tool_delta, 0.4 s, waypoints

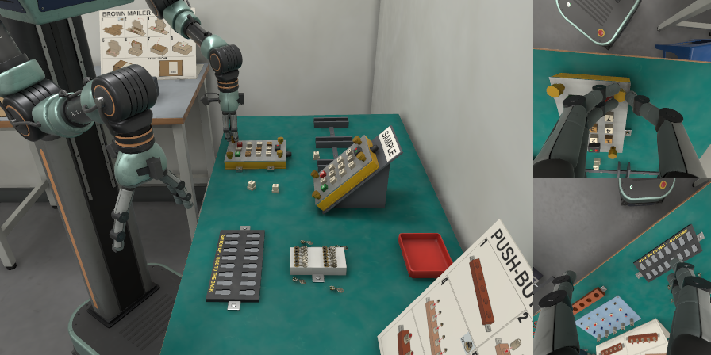R -219 477 628, 0 100 0, 61 0 80, 126, tips 0 -75 146, 12 74 147, -12 74 147. L -129 624 1231, 0 100 0, 3 0 100, 8, tips 0 13 145, 12 -11 147, -12 -12 147. Base. Camera 679, -2 54 84, 100 4 0

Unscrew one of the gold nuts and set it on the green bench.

R500500500500500500500 L502499500500500391492t500492497i500504499m500507497 B500500500
